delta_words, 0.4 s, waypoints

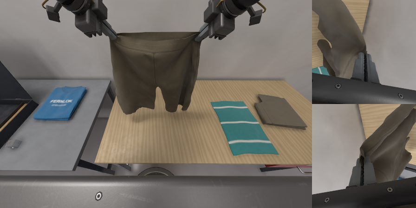R 163 153 445, -26 77 58, 1 61 -79, 3. L -161 144 438, 25 77 59, 0 -61 79, 3. Base. Head 0 52. Camera 1497, 0 79 62, 100 0 0

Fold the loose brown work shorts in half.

R right 1 down 4 away 53 tipaway 5 close 3 L left 2 down 5 away 53 tipaway 5 close 1 B500500500
